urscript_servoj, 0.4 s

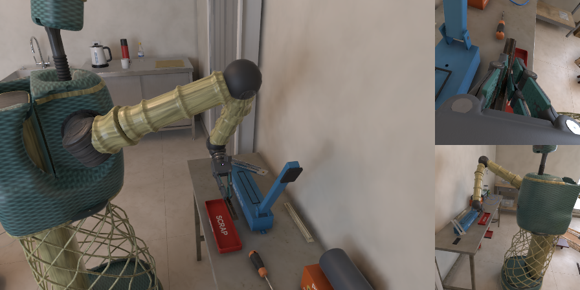R joints 119 28 30 124 -84 -94 6, 521 -333 139, -21 -79 -58, -96 28 -2, 11. Torso joints 695. Base. Camera 15 -1159 884, 43 77 -47, 87 -49 0
servoj([2.0802, 0.4922, 0.5290, 2.1725, -1.4733, -1.6404, 0.1130])
rq_move(230)
set_torso([0.695])
set_base([0.000, 0.000, 0.0000])

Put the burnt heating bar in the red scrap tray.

servoj([2.0266, 0.5131, 0.4769, 2.2325, -1.5469, -1.5964, 0.2012])
rq_move(254)
set_torso([0.694])
set_base([0.000, 0.000, -0.0004])
